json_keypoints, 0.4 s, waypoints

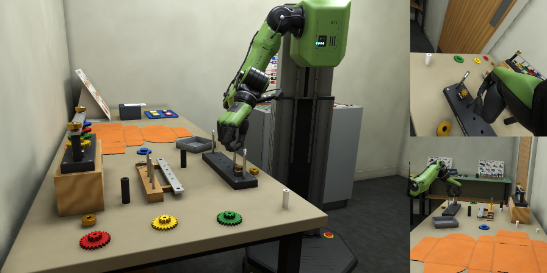R 516 -364 73, 7 -4 -100, 76 -65 8, 0, tips 17 37 106, 19 54 107, 7 45 63, -10 43 56. Base. Camera 1292 -428 312, -97 -2 -24, -2 100 0
{"arm": {"points": [508.4, -359.0, 192.4, 508.8, -357.9, 72.0, 524.0, -370.8, 73.6], "thumb": [17.3, 37.2, 105.9], "index": [19.1, 53.6, 107.4], "middle": [6.8, 44.8, 62.9], "ring": [-10.1, 42.9, 56.2]}, "base": [0.0, 0.0, 0.000]}

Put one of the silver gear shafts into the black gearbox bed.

{"arm": {"points": [508.8, -359.4, 179.6, 509.2, -358.2, 59.2, 524.6, -370.8, 60.7], "thumb": [18.2, 41.2, 103.9], "index": [19.9, 49.7, 105.0], "middle": [6.7, 45.0, 63.4], "ring": [-10.1, 43.0, 56.4]}, "base": [0.0, 0.0, -0.001]}
